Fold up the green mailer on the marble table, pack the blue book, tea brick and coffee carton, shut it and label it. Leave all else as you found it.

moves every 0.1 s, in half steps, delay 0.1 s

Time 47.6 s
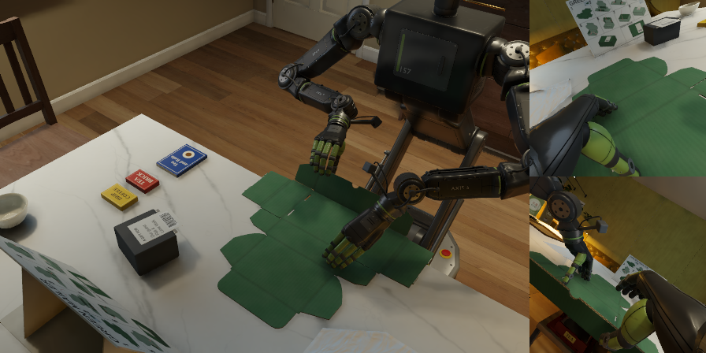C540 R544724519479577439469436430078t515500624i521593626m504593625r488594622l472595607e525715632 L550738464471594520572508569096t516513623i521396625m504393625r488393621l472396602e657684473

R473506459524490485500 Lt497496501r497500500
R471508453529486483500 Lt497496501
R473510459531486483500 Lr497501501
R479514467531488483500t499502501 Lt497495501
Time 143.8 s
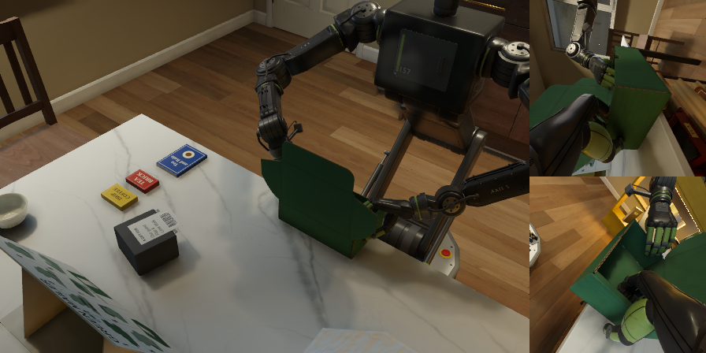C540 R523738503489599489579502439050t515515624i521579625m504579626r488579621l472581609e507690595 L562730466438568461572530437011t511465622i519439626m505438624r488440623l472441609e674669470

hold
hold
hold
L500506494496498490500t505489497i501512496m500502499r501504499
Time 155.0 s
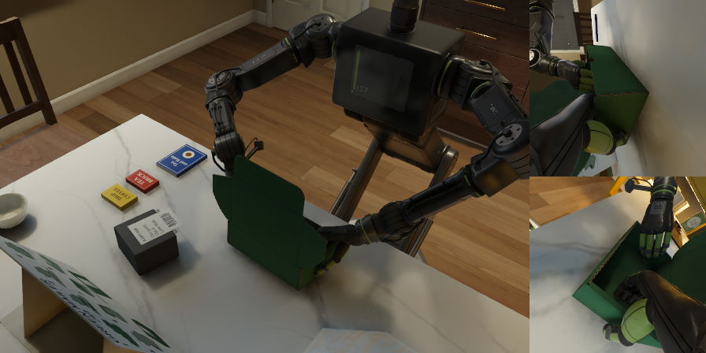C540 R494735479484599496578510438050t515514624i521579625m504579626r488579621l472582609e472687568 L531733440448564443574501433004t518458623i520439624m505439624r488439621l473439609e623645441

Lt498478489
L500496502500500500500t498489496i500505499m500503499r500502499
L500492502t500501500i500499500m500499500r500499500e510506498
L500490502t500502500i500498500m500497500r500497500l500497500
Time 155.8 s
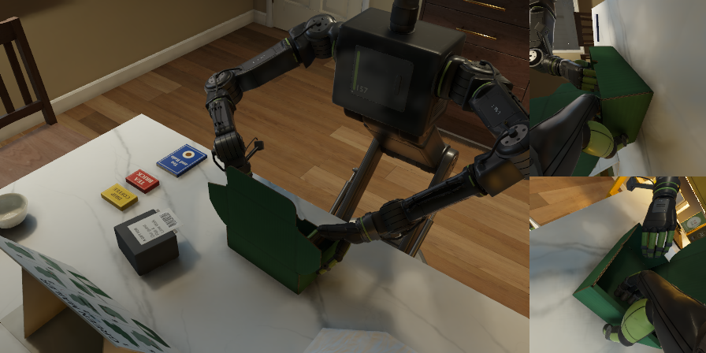C540 R494736479484599496578510438050t515514624i521579625m504579626r488579621l472582609e472687568 L531731440448564443574501433020t518467624i520432624m505433624r487433621l473433609e625645441

Li501502501m500500501
hold
L500498502
Li500501500
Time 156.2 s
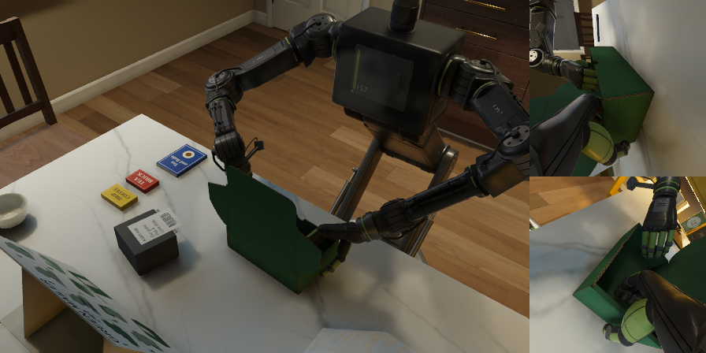C540 R494736479484599496578510438050t515514624i521579625m504579626r488579621l472582609e472687568 L531731440448564443574501433028t515475624i521431626m505432625r487431621l473429609e626646441

Rt500495501i500508500m500504500r500501500
Rt498479499i500525495m500517498r499510500l500504499
Rt499465493i500538489m500530494r499524497l500512497
Rt500460486i500537486m500544485r500536491l498529488
Rt502470485i500524489m500533487r501536487l497534481
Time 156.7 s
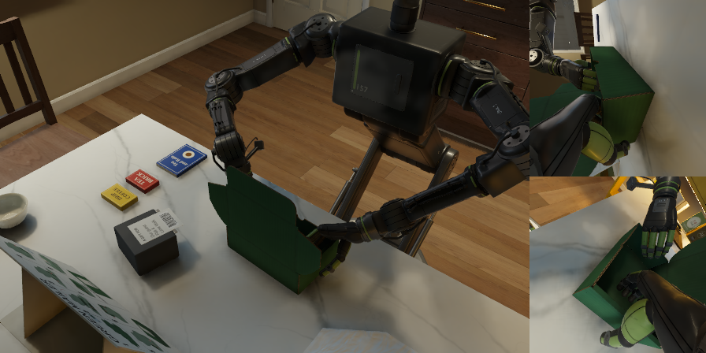C540 R494735479484599496578510438087t514496624i521601622m504594624r487589621l472586608e472687568 L531731440448564443574501433028t515475624i521432626m505431625r487431621l473429609e625646441

Rt498483487i500515490r501529485l498529479
Rt500493493m500509494r500517490
Rt500497496l499508491
R502490502l499503496 L502490502t500504501i500496500m499496500r500496500l500496501
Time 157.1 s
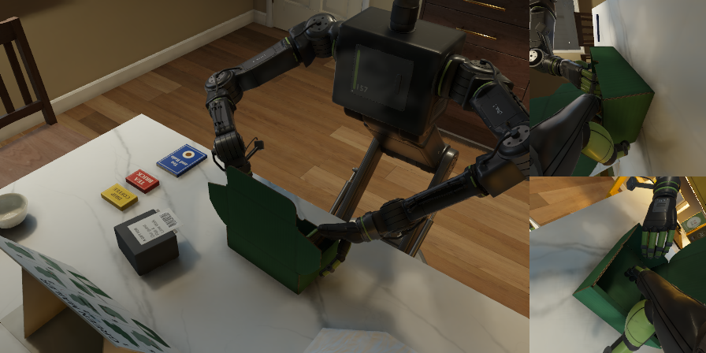C540 R494735479484599496578510438096t514465608i521628608m504627611r488628606l470622587e472687568 L531731440448564443574501433028t515475624i521432626m505431625r487431621l473429609e625646441

R502454504t501499499 L504456504
R504418508500502500500t501500500m500499500r500499501l500500501 L508422504502500498500t500503500l500496500
R499414518500508500500i500499501m500499501 L516424498510500490500
R491436528498516498500 L520446493519500483500
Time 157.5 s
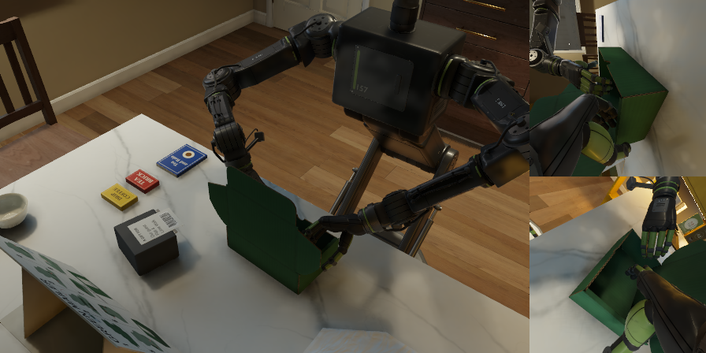C540 R494726479484599496577510437096t515464606i521629607m504630608r488631605l469625583e470683568 L532722441448564444574501433035t515478625i521428626m504428625r487428621l473426609e627638442

R483462537498526496500 L522464489523502479500
R477482545498532496500 L522472485527502477500
R474492551498534496500 L523474483527500477500e526506501
R474492553498536496500 L525474483527500475500
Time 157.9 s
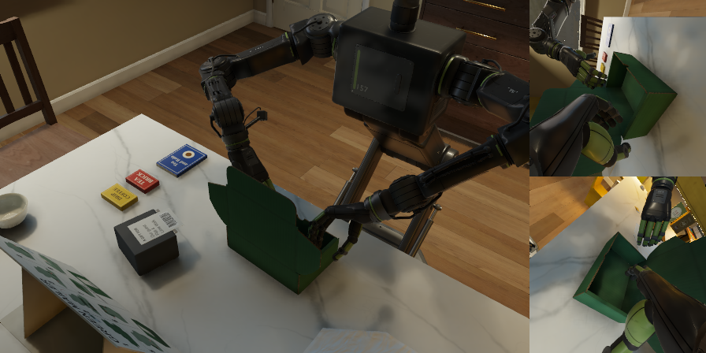C540 R490717487485599497565508425096t515464607i521628608m504630609r488630606l469624584e467680578 L537714439458580457574502432036t515478624i521428626m504428625r487427621l473425609e634631444

R476492553496536496500 L526476485527500475500
R474492551496536496500 L524476485527498479500t500499500i500501500m500501500r500502500l500503500e510518496
R472494551498536496500 L524478485525494483500t500495499i500503499m500502499e512520496
R472496553498534496500 L524482485522488487500t500499500i500501500m500501500e514514498
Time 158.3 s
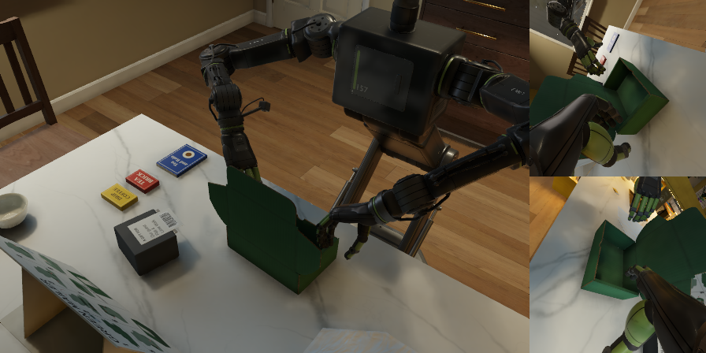C540 R485716499488599498542504409096t515464607i521628608m504630609r488630606l469624584e466678594 L542709436473593475574503433035t515478624i521428626m504428625r487427621l473425609e638633444

R468498555498534498500 L522484485518478493500t500495500i500503500m500501500e522510501
R464500557498536498500 L520486485514470496500t501492499i500505500m500502500e530508503
R460504557498536496500 L520486485512468498500t501488498i500507499m501504499e532512503
R454510559498536496500 L520486485512466500500t500503501i500499500m500501500e534508505
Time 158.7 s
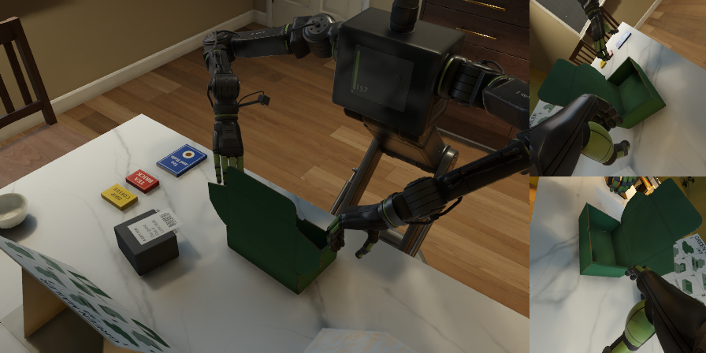C540 R477715511490599500516501401096t515464607i521628608m504630609r488630606l469624584e467673609 L548706433482597486584508446028t515473624i521432625m504429625r488429621l473427609e642636444

R450514561498536496500 L522488485512466500500e532504507
R446516562498536496500 L522486485512466500500e534502509
R442520564498534496500 L522486485512466500500i500498500e532502509
R438522564498534496500 L520488485512466500500e530502509
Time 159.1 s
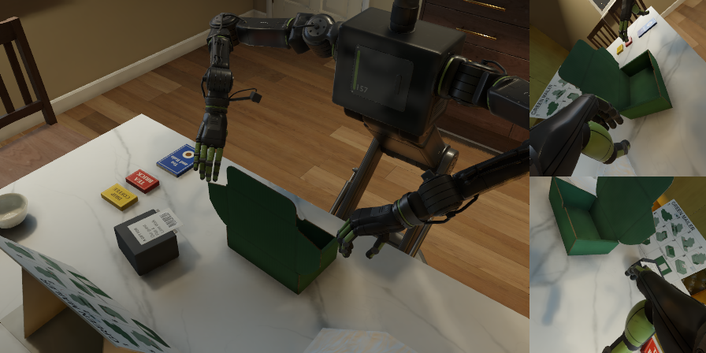C540 R466719524493600500488499401096t515464607i521628608m504630609r488630606l469624584e472665624 L552703429485598491595512471029t515475625i521431625m504431625r488429621l473427609e650637445

R436522566496536496500 L521488483512466500500e528504509
R436522566496536498500 L521488483510468500500e526504509
R438522566498536498500 L518488487508472500500e522508507
R438524564498536496500 L514490490508478500500e516508504
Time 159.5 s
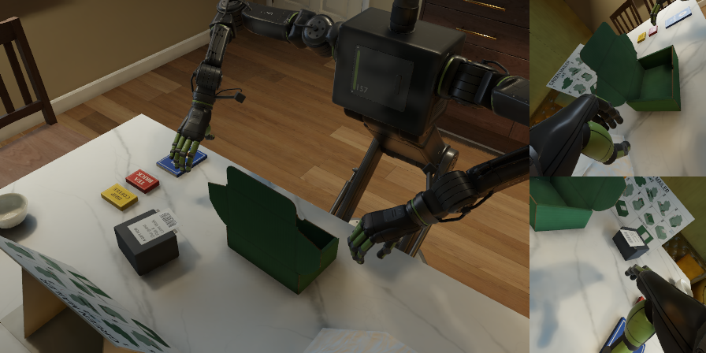C540 R452724538496600499462498408096t515464607i521628608m504630609r488630606l469624584e477656633 L557701426486599497599514497030t515476625i521430625m504431625r488429621l473427609e656638447

R436524564498536496500 L508494496504488500500e508504502
R442522560498532498500 L504498498
R465512539500520498500
hold
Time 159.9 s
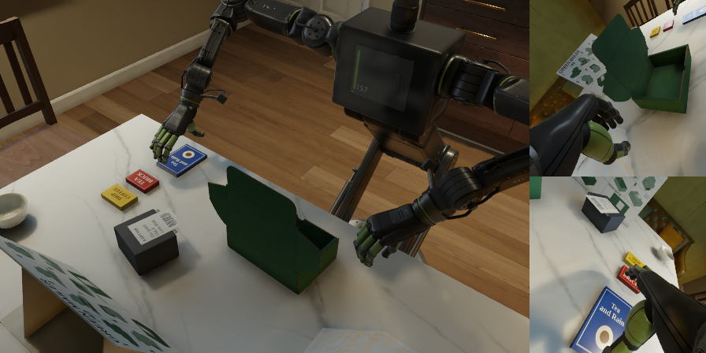C540 R438729552498600498439497421096t515464607i521628608m504630609r488630606l469624584e480651637 L559700425486599498599514507030t515476625i521430625m504431625r488429621l473427609e659639448

L502498500
R502498500500500502500
hold
R502498500
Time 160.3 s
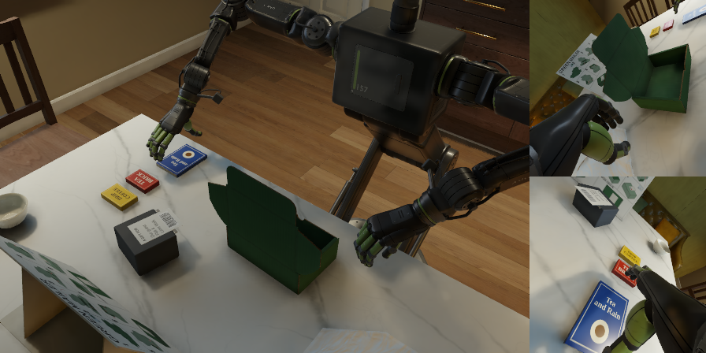C540 R436730554499600498436498423096t515464607i521628608m504630609r488630606l469624584e480650637 L559700425486599498599514507030t515476625i521430625m504431625r488429621l473427609e659639448

R502502500
R500526502
R500550504500498500500t500503504i500496504m500494505r500495504l501497504
R500548502t500504505
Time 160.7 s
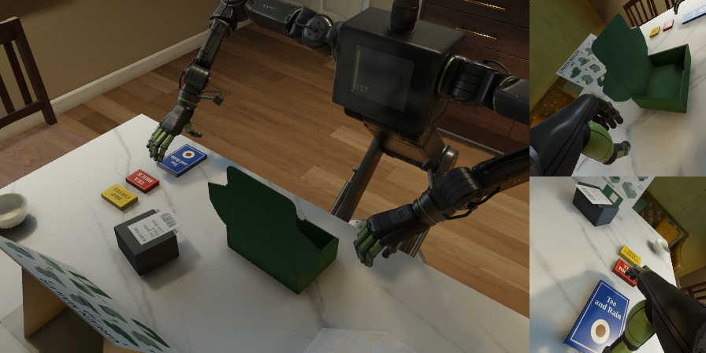C540 R436732554498600498436498423096t515464607i521628608m504630609r488630606l469624584e479651637 L559700425486599498599514507030t515476625i521430625m504431625r488429621l473427609e659639448

R502534502m500494504r500495504l501497504
R502518500t500504503i500495504m500494504r500495504l502496505
Rt500504502i500495504m500495504r500495504l501495505
Rm500496504r500495504l501495505
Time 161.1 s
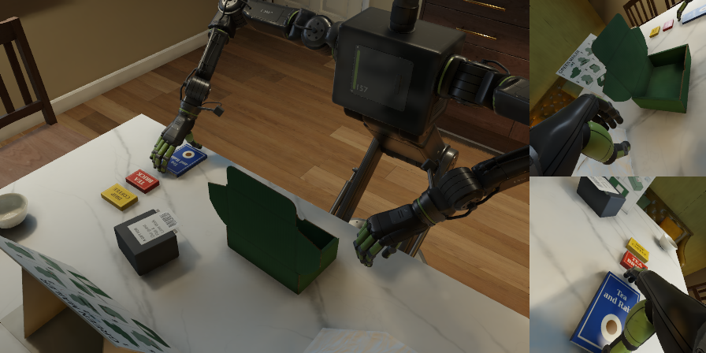C540 R436741555499600498437498423096t515468612i521624612m504623615r488624610l471620589e478655635 L559700425486599498599514507030t515476625i521430625m504431625r488429621l473427609e659639448

Rt500503502i500495504m500495504r500495504l500495505
Ri500495504m500494504r500495503l500495504
Rt500500501i500495504m500494504r500495503l500495504
Rt500496497i500494503m500494503r500495503l500495503
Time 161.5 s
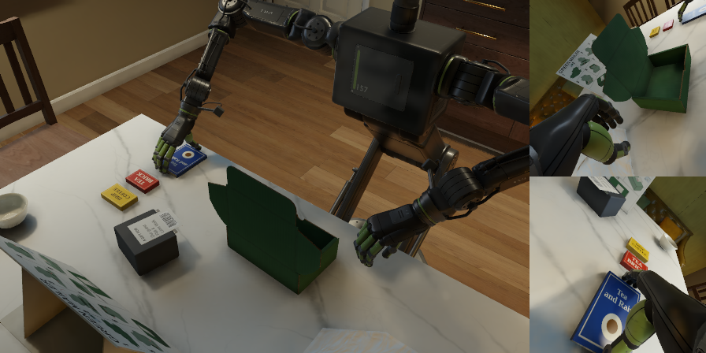C540 R436741555498600498437498423096t515472614i521618617m504616620r488617615l472613596e478655635 L559700425486599498599514507030t515476625i521430625m504431625r488429621l473427609e659639448

Ri501493504m500493503r500496503l500495503
Ri501498501m500493503r500496503l500495503
Rm500493503r500495503l500495504
Rm500493503r500495503
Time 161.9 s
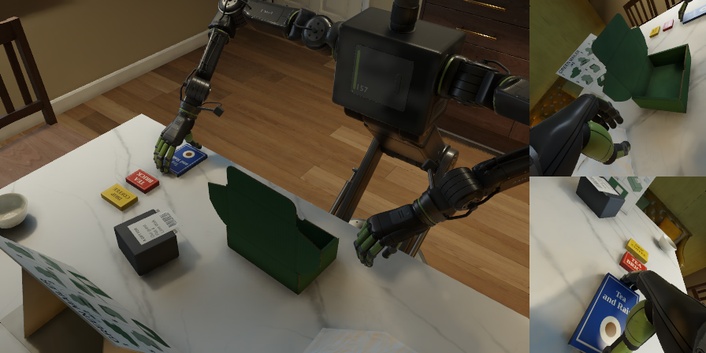C540 R436740554498600498437497423096t516468611i521612621m504613622r488612619l472607600e478655635 L559700425486599498599514507030t515476625i521430625m504431625r488429621l473427609e659639448

Rm500492502r500494502
Rr499500500l500497501
Rm500492501r500501499l500497502
Rt500503502i500498501m500497501r499500500l500501499
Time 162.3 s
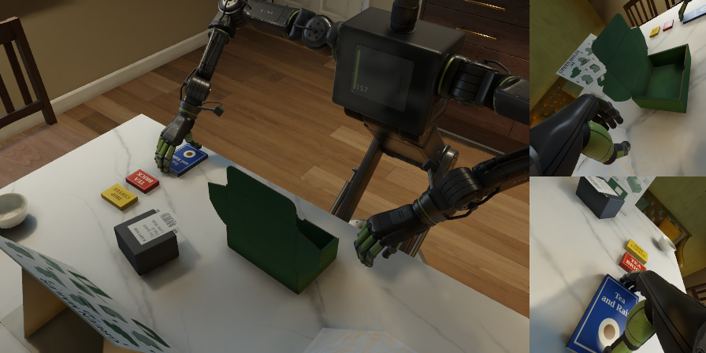C540 R436740554498600497437496423096t516468610i521613620m504610624r487608621l472602604e478655635 L559700425486599498599514507030t515476625i521430625m504431625r488429621l473427609e659639448

Rt500506504i499496502m500496501r500499500
Rr500499500
hold
R504498502502500498500i500498500m500495501
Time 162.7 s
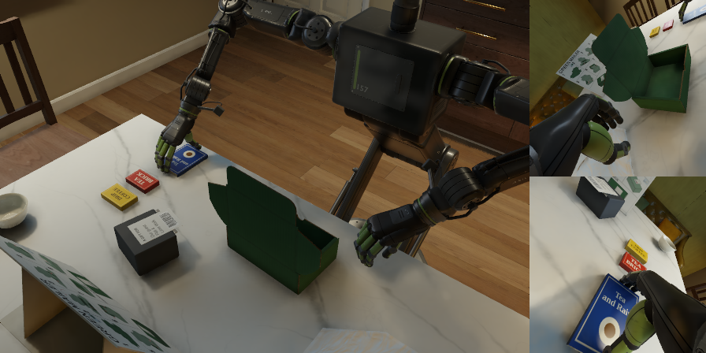C540 R436740554498600498437497423096t516470613i521611621m504610624r487609620l472603602e478655635 L559700425486599498599514507030t515476625i521430625m504431625r488429621l473427609e659639448

R508474496502498498500t499504502i500496501m500494502l500499501
R514448486502494498500i500495502m500493502
R535446465502482498500t499504502i500496502r501500500
R556460448502472498500t500505503i500497502m500497501r500501500l500498501
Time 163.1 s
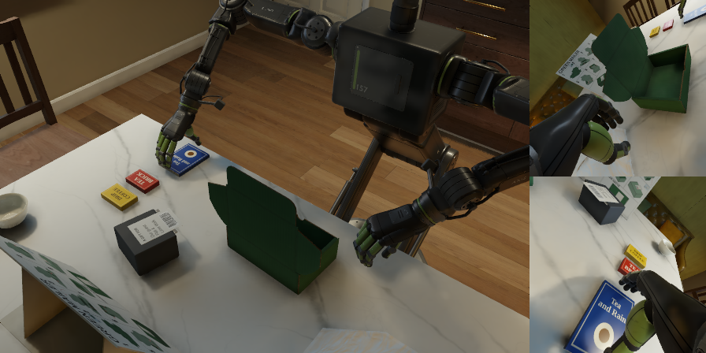C540 R438733552499600499440499420096t515474615i521607622m504605625r487608620l472603603e479653636 L559700425486599498599514507030t515476625i521430625m504431625r488429621l473427609e659639448

R562470440500468500500t500500501i500500501m500496500r500497501
R541482461500478500500t500503502i500499501
R514492486i500498501m500496499r500496501l500501500
Rt500502501i500496502m500496500r500494500
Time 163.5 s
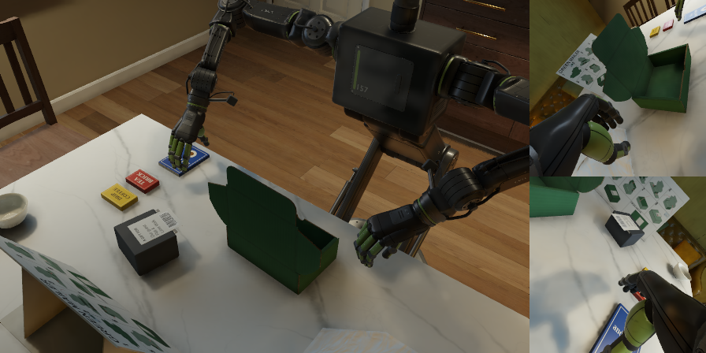C540 R448728542500600500456500410096t515477617i521606624m504601626r488606621l472601604e477655634 L559700424486599498599514507030t515476625i521430625m504431625r488429621l473427609e659639448

Rt500499500m500495500r500494500
R502498500t500497498m500495500r500494500l500496502
Rt500495497i500496500m500495500r500494500l500496502
Rt500492495m500495500r500494500l500495502
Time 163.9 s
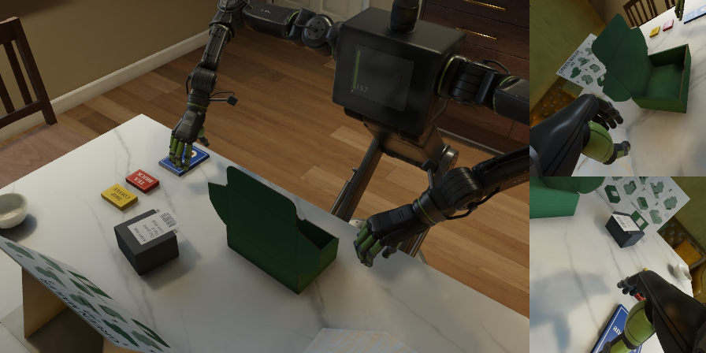C540 R449728542500600499456499410096t515476617i521601626m504595625r488599621l473599605e477656634 L559700425486599498599514507030t515476625i521430625m504431625r488429621l473427609e659639448

Rt500493495m500495500r500494500l500495502
Rm500495500r500494500l500495502
Ri501504498m500495500r500494500l499494501
Rt500498499i501507498m500495500r500494500l499495501
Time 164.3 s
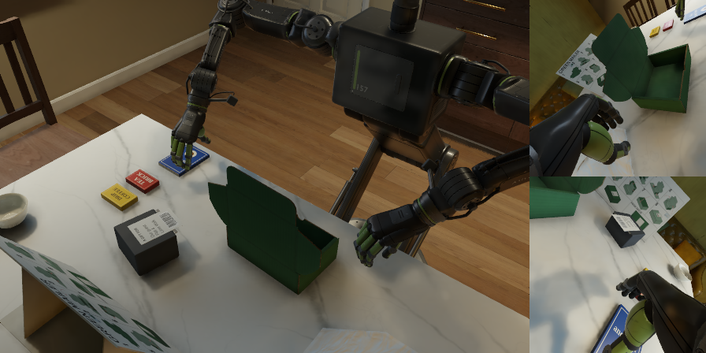C540 R449728542500600499456499410096t515469611i520595627m504589625r488591621l473590609e477656634 L559700425486599498599514507030t515476625i521430625m504431625r488429621l473427609e659639448

Rt500499499i501509498m500495500r500494500l499497500
Rm500495500r500495500l499501499
Rm500495500r500495500l499503498
Rm500495500r500495500l499503498
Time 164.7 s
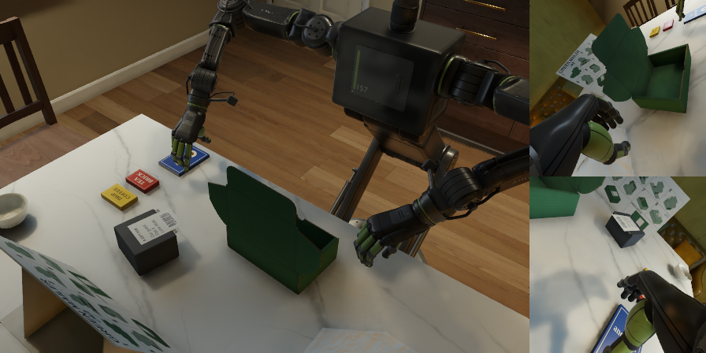C540 R449728542500600499456499410096t515468610i521603625m504583625r488584621l473583611e477656634 L559700425486599498599514507030t515476625i521430625m504431625r488429621l473427609e659639448

Rm500495500r500495500l499504498
Rm500495500r500495500l499508498
Rm500495500r500495500
Rm500495500r500495500
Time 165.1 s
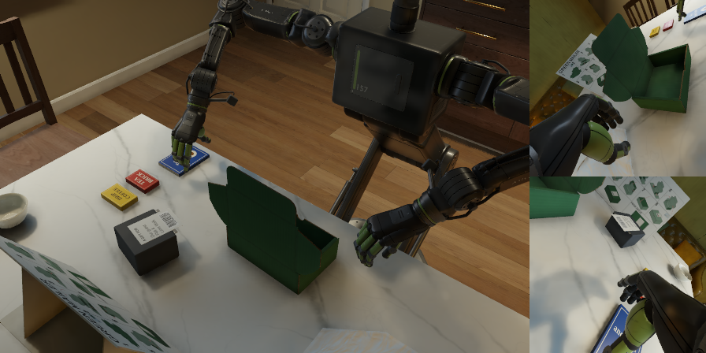C540 R449728542500600499456499410096t515468610i521604625m504577625r488578621l473586610e477656634 L559700425486599498599514507030t515476625i521430625m504431625r488429621l473427609e659639448

Rm500495500r500495500
Rm500495500r500496500
Rm500495500r500495500
Rm500495500r500496500
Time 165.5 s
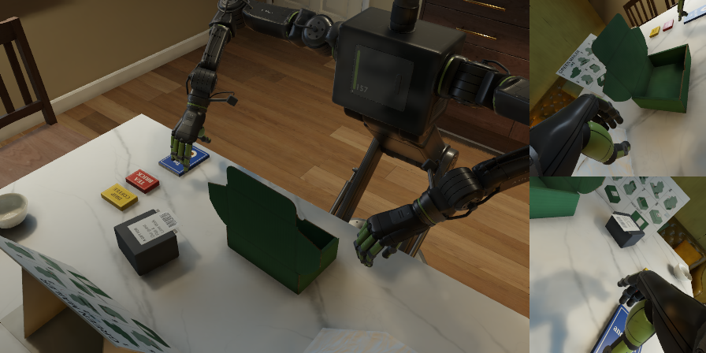C540 R449728542500600499456499410096t515468610i521604625m504571625r488573621l472591609e477656634 L559700425486599498599514507030t515476625i521430625m504431625r488429621l473427609e659639448

Rm500495500r500496500
Rm500495500r500496500
Rm500495500r500496500
Rm500495500r500496500
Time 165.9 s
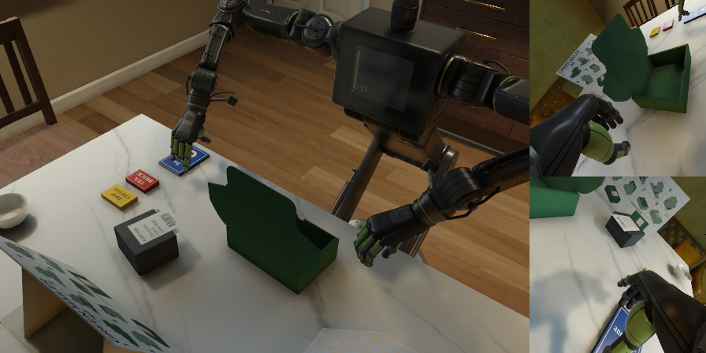C540 R449728542500600499456499410096t515468610i521604625m504565625r488568621l472591609e477656634 L559700425486599498599514507030t515476625i521430625m504431625r488429621l473427609e659639448

Rm500495500r500496500
Rm500495500r500496500
Rm500495500r500496500
Rm500495500r500496500
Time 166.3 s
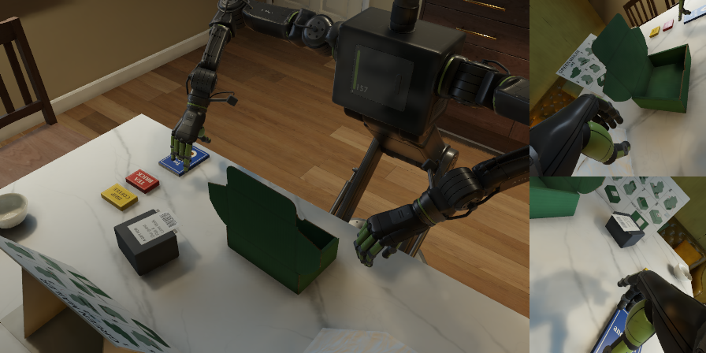C540 R449728542500600499456499410096t515468610i521604625m504559626r488563621l472591609e477656634 L559700425486599498599514507030t515476625i521430625m504431625r488429621l473427609e659639448

Rm500495500r500496500
Rm500494500r500496500
Rt500502502i500496501m500499499r500513500
Rt500506504i499493502m500499499
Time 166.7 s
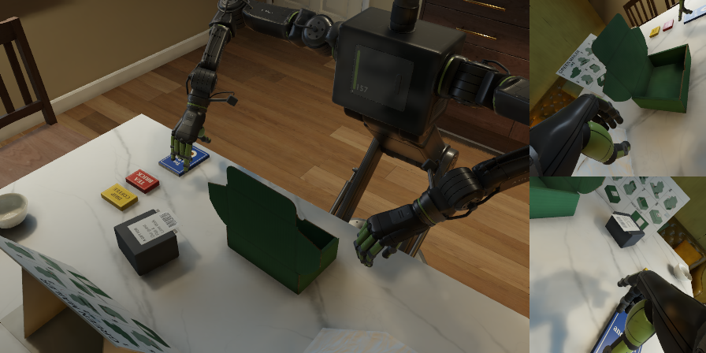C540 R449728542500600499456499410095t515468610i521604625m504552626r488558621l472590609e477656634 L559700425486599498599514507030t515476625i521430625m504431625r488429621l473427609e659639448

Rt500505504i500494501m500499500r500495500l500495500
Ri500496500r500495500
Rt500502501i500499499l500495500
Rt500502501i500499499m500499500r500494500l500495500
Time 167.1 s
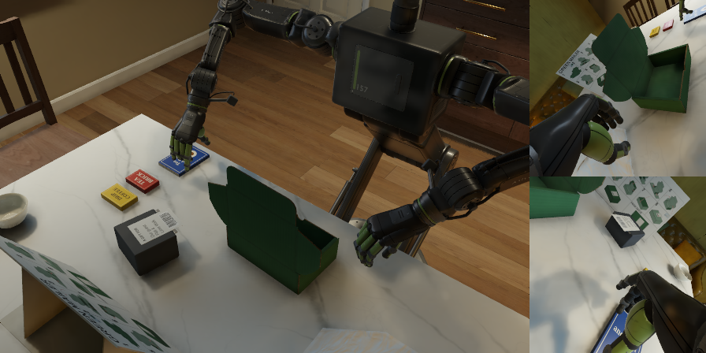C540 R449728542500600499456499410086t515473615i521596626m504551625r488561622l472585609e477656634 L559700425486599498599514507030t515476625i521430625m504431625r488429621l473427609e659639448

Rt500504503i500497500r500495500l500494500
Rt500504503i500496500r500495500l500495500
Rt500504503i500496500r500494500l500495500
Rt500504502i500497500l500494500
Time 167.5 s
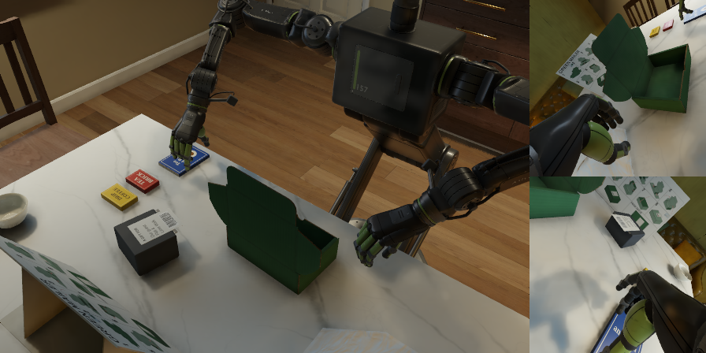C540 R449728542500600499456499410080t515477618i521593626m504551625r488557622l472579609e477656634 L559700425486599498599514507030t515476625i521430625m504431625r488429621l473427609e659639448

Rt500504502i500496500r500495500
Rt500504502i500496500l500495500
Rt500505503l500495500
Rt500506503i500496500l500495500
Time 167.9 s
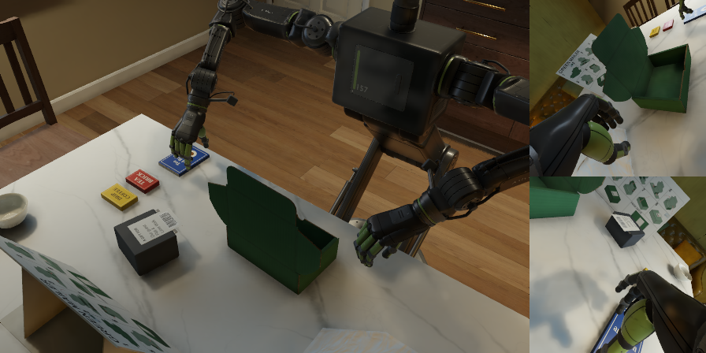C540 R449728542500600499456499410073t515482620i521588626m504551625r488551622l472573609e477656634 L559700425486599498599514507030t515476625i521430625m504431625r488429621l473427609e659639448

Rt500506503i500496500l500495500
Rt500506502i500496500l500495500
Rt500505502i500496500l500495500
Ri500496500l501495500
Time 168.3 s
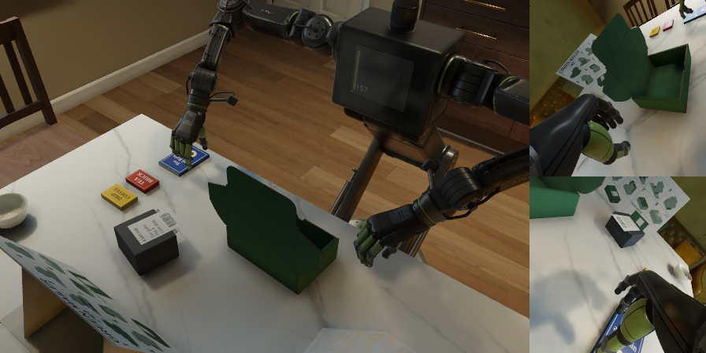C540 R449728542500600499456499410064t515489623i521584626m504551625r488551622l472567609e477656634 L559700425486599498599514507030t515476625i521430625m504431625r488429621l473427609e659639448

Rt500508501i500495500l501495500
Rt500506501i500495500l500495500
R500498502t500511500i500509500m500515502r499515502l499513502
R494498506500502500500t500496500i500522500m500550500r499546501l499537496
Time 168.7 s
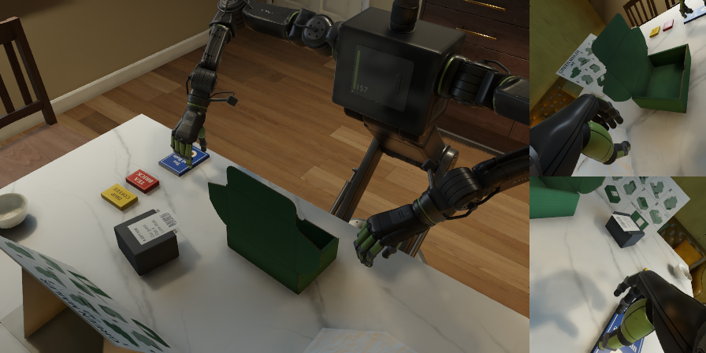C540 R449728542500600499456499410053t515496625i521578626m504551625r488551622l472561609e477656634 L559700425486599498599514507030t515476625i521430625m504431625r488429621l473427609e659639448

R488498508500506500500t500502500i500513500m500537500r500534499l498526499
R486498510500508502500t500495500i500510499m500529498r501532497l501522495
R484498512500510502500m500511498r501512498l502506498
R484498512500510500500t500488497i500515496m500519497r500522497l502513493
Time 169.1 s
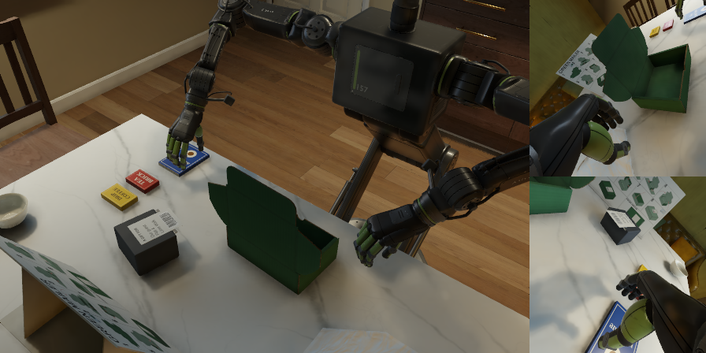C540 R446728544499600499451499413083t515496625i521596626m504593626r487593622l471594607e477655634 L559700425486599498599514507030t515476625i521430625m504431625r488429621l473427609e659639448

R484500510498508500500t500492498i500509498m500509499r500508500l501508496
R486500510498508500500t500487494i500515493m500515495r500516494l500515491
R486498510500508500500t500495498i500505498m500504499r500503499l499506497
R484498512500508502500t500490495i500511493m500511494r500514492l499513490
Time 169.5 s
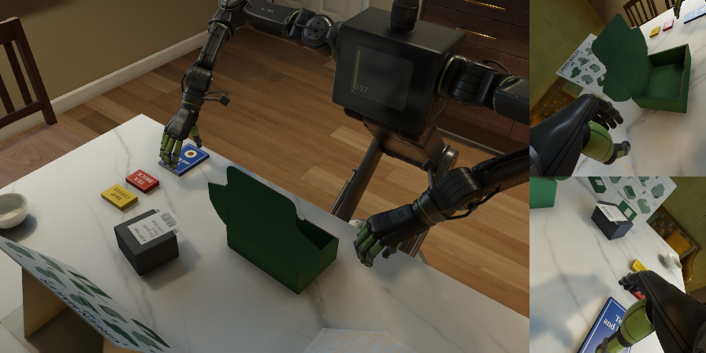C540 R442729546500600499446499416096t515485621i521610621m504609623r487610619l472607601e478654635 L559700425486599498599514507030t515476625i521430625m504431625r488429621l473427609e659639448

R484498512500508502500t500492496i500505497m500507496r500506497l500506495
R486500512500508500500t500487492i500510492m500514490r500515489l499512490
R486500510500508500500t501492495i500503498m500505497r500503498l500503497
R484498510500508500500t498491492i500511491m500510492r500509492l498509490
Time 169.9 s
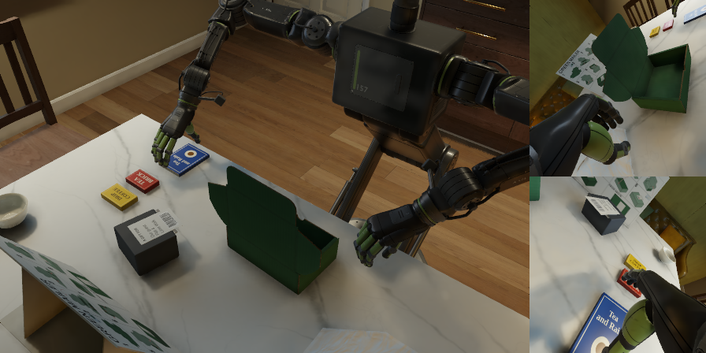C540 R438729548499600498441498420096t515473615i521620615m504621616r487622612l472617592e478654635 L559700425486599498599514507030t515476625i521430625m504431625r488429621l473427609e659639448

R486498510500508500500t500494493m500507494r500506495
R492498506t500495495l498506494
Rt501498497
Rt500499499
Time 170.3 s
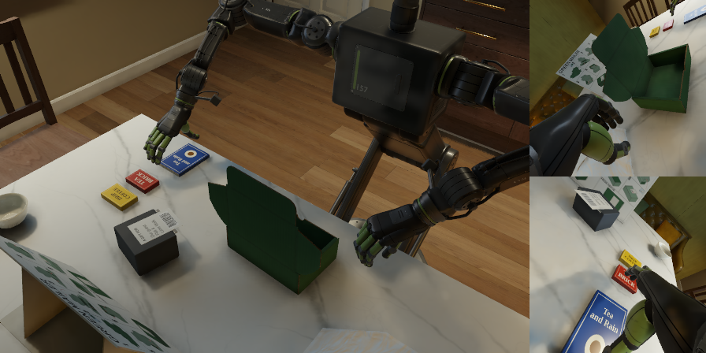C540 R435729550499600498437498422096t515465608i521629608m503629609r487629606l469624584e478654635 L559700425486599498599514507030t515476625i521430625m504431625r488429621l473427609e659639448

hold
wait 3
R504498498
hold
R502496500
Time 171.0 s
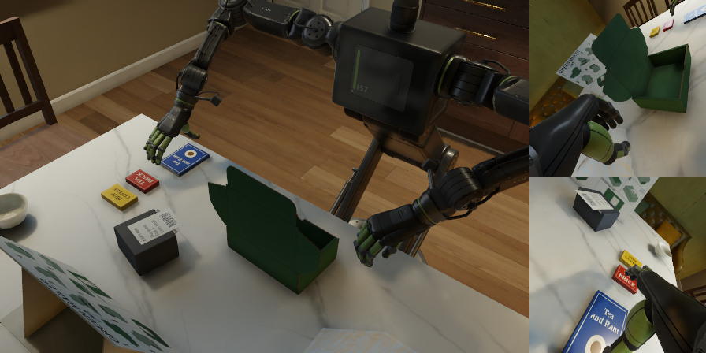C540 R436729549499600498437498422096t515465607i521629608m503629609r487630606l469624584e478654635 L559700425486599498599514507030t515476625i521430625m504431625r488429621l473427609e659639448

hold
hold
R513522526498502502500
R525546547498504502500
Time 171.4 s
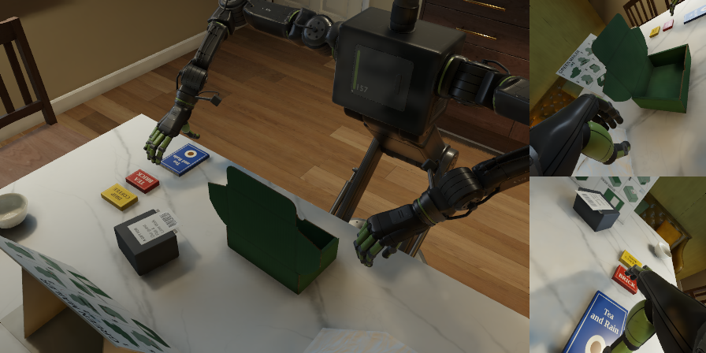C540 R436729550499600498437498422096t515465607i521629608m504629609r487630606l469624584e478654635 L559700425486599498599514507030t515476625i521430625m504431625r488429621l473427609e659639448

R521550535498502502500
R510542512t500503503i500495504m500495504r500495504l502496504
R504530502t500504504
R500516500t500504504i500495504m500496504r500495504l501497504
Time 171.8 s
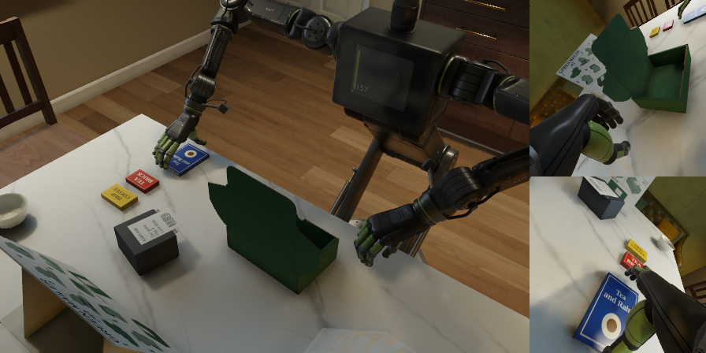C540 R439740556497600497436496423096t515466609i521627610m504627611r487627608l470622587e479652636 L559700425486599498599514507030t515476625i521430625m504431625r488429621l473427609e659639448

R500504500t500503503i500496504m500496504r500495504
Rt500503503i500496504m500496504r500495504l501498502
Rt500503502i500496504m500495504r500495504l501496504
Rt500497497i500494504m500494504r500495504l501496504
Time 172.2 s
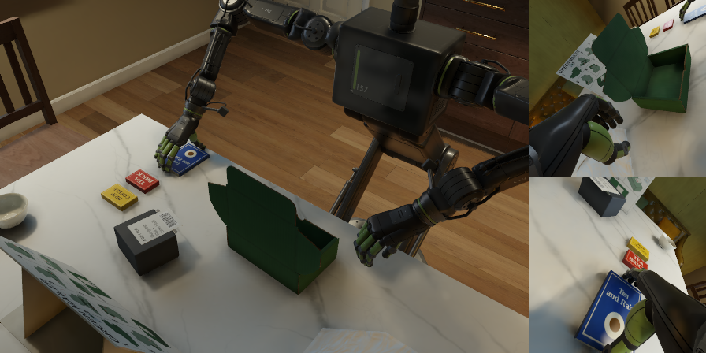C540 R439742556497600497436496423096t515471613i521621615m504622616r487621613l471619590e479653636 L559700425486599498599514507030t515476625i521430625m504431625r488429621l473427609e659639448

Ri500493505m500494504r500495503
Ri500497502m500495504r500495504l500496504
Rt500499499i500499500m500495503r500495503l500496504
Rm500494503r500495503l500495504
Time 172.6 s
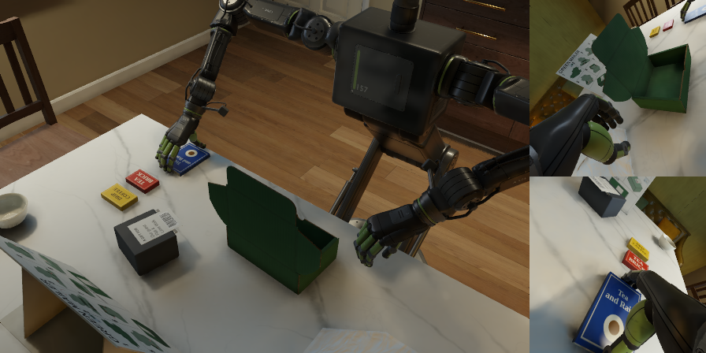C540 R439741556497600497436496423096t515467610i521616618m504616620r487615617l472615594e479653636 L559700425486599498599514507030t515476625i521430625m504431625r488429621l473427609e659639448

Rm500493503r500494503l500495504
Rr500494503l500496503
Rm500493503r500497501l500495503
Rm500493503r500501499l500493505
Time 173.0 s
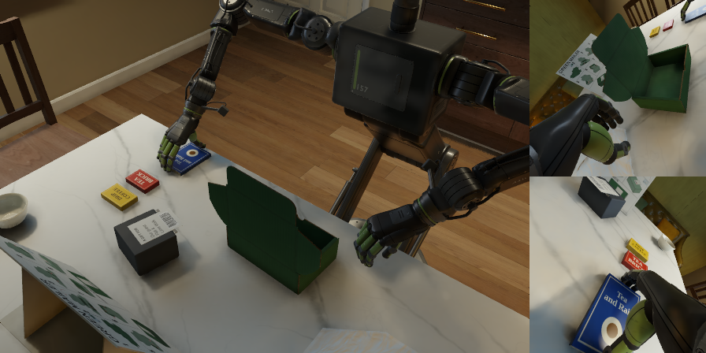C540 R438741556497600497436495423096t515467610i521617617m504614622r487610620l472609599e479653636 L559700425486599498599514507030t515476625i521430625m504431625r488429621l473427609e659639448

hold
Rm501492503l500497502
Rt500502502i500499501m501496501l500502499
Rt500505504i500497502m501495501
Rt500507505i500496502m500494501
